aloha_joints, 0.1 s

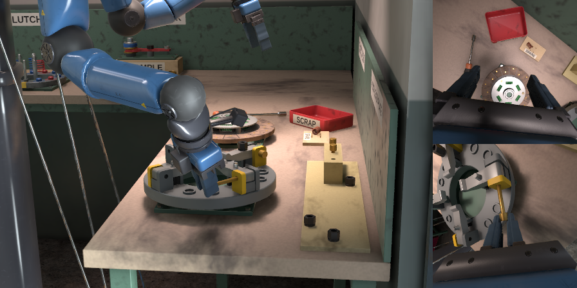R joints 49 -7 94 28 -101 107, 323 -342 81, 20 48 -85, 47 -81 -35, 14. L joints 17 10 108 6 -100 172, 533 333 245, 33 -1 -94, 13 -99 5, 94. Torso joints 845. Base. Camera 228 -1557 511, 9 96 -28, 99 -10 -2
[0.305, 0.182, 1.879, 0.109, -1.744, 3.010, 1.00, 0.862, -0.125, 1.647, 0.491, -1.766, 1.863, 0.15, 0.845, 0.000, 0.000, 0.000]

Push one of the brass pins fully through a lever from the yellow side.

[0.306, 0.185, 1.871, 0.109, -1.742, 3.009, 1.00, 0.840, -0.120, 1.640, 0.499, -1.752, 1.881, 0.00, 0.845, 0.000, 0.000, 0.000]
